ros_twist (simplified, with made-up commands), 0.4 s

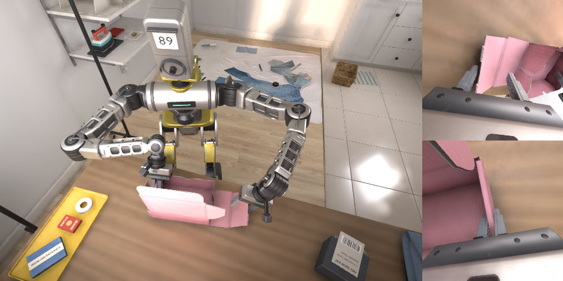R 402 -108 37, 46 -10 -88, -18 -98 2, 9. L 482 224 46, -8 -41 -91, -17 -89 42, 64. Base. Camera 834 91 850, -65 3 -76, 5 100 0

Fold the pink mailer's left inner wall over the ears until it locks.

right_twist: {linear: {x: 0.000, y: 0.000, z: 0.000}, angular: {x: 0.00, y: 0.00, z: 0.00}}
right_gripper: {position: 0.000}
left_twist: {linear: {x: -0.016, y: -0.081, z: 0.111}, angular: {x: -0.11, y: 0.03, z: 0.01}}
left_gripper: {position: 0.064}
cmd_vel: {linear: {x: 0.000, y: 0.000}, angular: {z: 0.000}}
